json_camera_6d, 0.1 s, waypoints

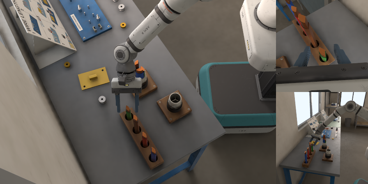R -40 65 1227, 2 93 35, -100 1 4, 59. Camera 1268, -4 -41 -91
{"arm": {"position": [-0.040, 0.065, 1.227], "rotation": [-0.038, 0.356, -0.934, -0.999, 0.009, 0.045], "gripper": 0.059}}

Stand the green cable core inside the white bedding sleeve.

{"arm": {"position": [-0.040, 0.065, 1.226], "rotation": [-0.028, 0.356, -0.934, -0.999, 0.023, 0.039], "gripper": 0.019}}
